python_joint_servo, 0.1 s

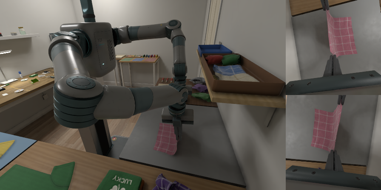R joints 75 50 -96 104 -104 65 -34, 596 -255 883, 10 15 -98, 100 -1 10, 2. L joints 97 7 -127 94 -91 44 -4, 597 -39 884, 10 -16 -98, -99 0 -10, 2. Torso joints 793. Camera 591 -769 1377, -27 85 -46, 96 28 -5
right.servo_j([1.317, 0.871, -1.674, 1.818, -1.808, 1.143, -0.588])
right.gripper.move(0.002)
left.servo_j([1.685, 0.130, -2.214, 1.635, -1.595, 0.772, -0.069])
left.gripper.move(0.002)
torso.move(0.793)

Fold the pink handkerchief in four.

right.servo_j([1.299, 0.852, -1.678, 1.776, -1.819, 1.120, -0.606])
right.gripper.move(0.003)
left.servo_j([1.659, 0.120, -2.223, 1.587, -1.592, 0.759, -0.098])
left.gripper.move(0.003)
torso.move(0.795)
